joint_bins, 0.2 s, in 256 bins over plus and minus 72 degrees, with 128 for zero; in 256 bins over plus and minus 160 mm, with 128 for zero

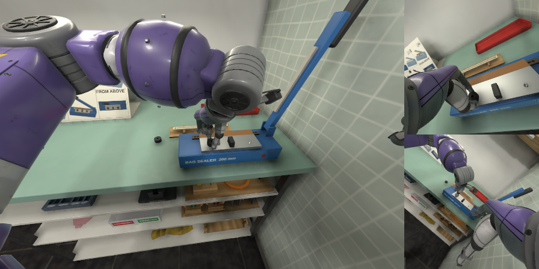R joints 63 145 13 132 -20 48 173, 338 -152 261, 0 -1 -100, 80 60 -1, 96, tips 15 -12 123, 21 106 124, 4 106 125, -13 107 122. L joints 148 33 -100 119 77 -106 126, 505 118 85, 0 -1 -100, -71 -70 1, 10, tips 14 -29 124, 16 -64 126, 7 -44 64, -10 -42 57. Torso joints 244. Base. Head 22 37. Camera 214 32 339, 74 30 -61, 37 -93 0

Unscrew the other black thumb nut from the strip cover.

128 128 128 128 128 128 128 255 128 128 128 128 128 128 128 128 128 128 128 128 134 123 121 123 137 129 140 22 126 137 130 127 118 130 128 128 130 128 128 129 127 128 128 128 128 128
